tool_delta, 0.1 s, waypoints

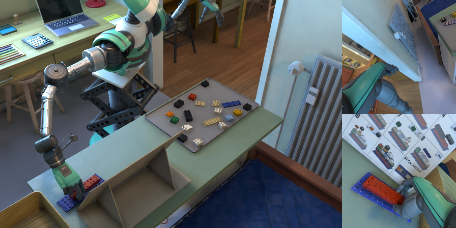R -350 1091 840, 0 100 -2, 74 -2 -67, 25, tips 13 29 123, 23 68 125, 6 69 125, -10 42 56, -22 41 52. L 245 904 1936, 0 100 0, -92 0 38, 96, tips 15 12 123, 21 -106 124, 4 -106 125, -13 -107 122, -28 -104 102. Base. Camera 1115, 1 64 77, 100 -1 0

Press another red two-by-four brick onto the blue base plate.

R498501502501501500485t506539481i498477492m499478491r500500500l501499501 L504499498500500500500 B500500500
